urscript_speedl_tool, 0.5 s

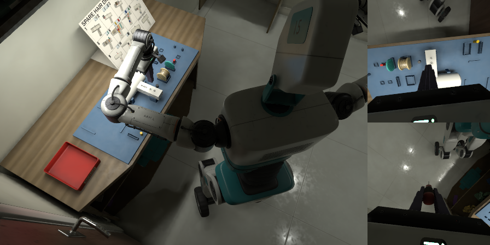R 575 801 727, -1 100 1, -100 -1 -4, 29. L -160 950 693, 0 100 -1, -41 -1 -91, 0. Base. Camera 1091, 0 90 44, 100 0 0

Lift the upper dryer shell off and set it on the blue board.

speedl(in_tool([-0.001, 0.001, 0.001, 0.00, 0.00, -0.01]), a=5) # right
rq_move(255) # right
speedl(in_tool([-0.001, 0.001, 0.001, 0.00, 0.00, 0.00]), a=5) # left
rq_move(255) # left
set_base([0.001, 0.000, -0.117])
